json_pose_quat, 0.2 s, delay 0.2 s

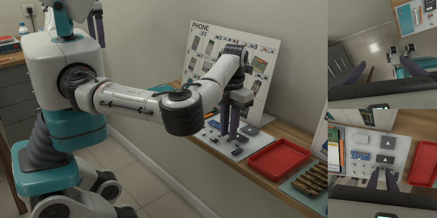R 449 -360 31, 0 0 -100, 17 -99 0, 23. L 235 281 218, 0 0 -100, 0 -100 0, 128. Base. Camera -87 -1009 569, 38 79 -47, 89 -45 -4
{"right": {"position": [0.449, -0.360, 0.031], "rotation": [0.001, -0.996, -0.085, 0.001], "gripper": 0.023}, "left": {"position": [0.235, 0.281, 0.218], "rotation": [0.000, 1.000, 0.000, 0.000], "gripper": 0.128}, "base": [0.000, 0.000, 0.000]}

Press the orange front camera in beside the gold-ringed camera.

{"right": {"position": [0.450, -0.360, 0.020], "gripper": 0.018}}
